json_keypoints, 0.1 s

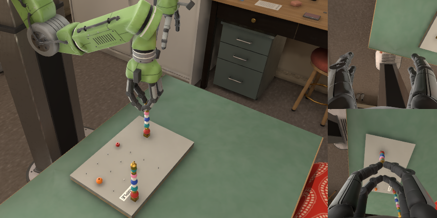R 424 -210 166, 0 0 -100, 100 -2 0, 0, tips 18 -6 147, 18 9 147, -18 6 146, -18 -4 146. L 372 112 223, 0 0 -100, 0 -100 0, 126, tips 18 74 147, 18 -74 147, -18 -74 147, -18 74 147. Base. Camera 700 -861 726, -24 73 -63, 94 34 4
{"right": {"points": [423.3, -209.2, 285.7, 413.8, -209.4, 165.6, 433.8, -209.8, 165.7], "thumb": [17.6, -5.9, 146.8], "index": [18.4, 9.2, 147.3], "middle": [-18.4, 5.5, 145.7], "ring": [-18.4, -4.1, 145.8]}, "left": {"points": [372.4, 111.5, 343.3, 372.1, 38.5, 223.2, 372.1, 184.6, 223.3], "thumb": [18.4, 74.0, 146.6], "index": [18.4, -74.1, 146.5], "middle": [-18.4, -74.1, 146.5], "ring": [-18.4, 74.1, 146.5]}, "base": [0.0, 0.0, 0.000]}

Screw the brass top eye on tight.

{"right": {"points": [422.1, -209.8, 285.0, 411.6, -209.1, 165.1, 431.5, -210.9, 165.0], "thumb": [18.6, 21.1, 129.8], "index": [17.4, -30.8, 118.3], "middle": [-18.4, -30.3, 120.8], "ring": [-18.4, 31.9, 119.9]}, "left": {"points": [372.3, 111.6, 343.2, 372.2, 38.5, 223.3, 372.2, 184.6, 223.2]}, "base": [-0.2, 0.1, 0.000]}
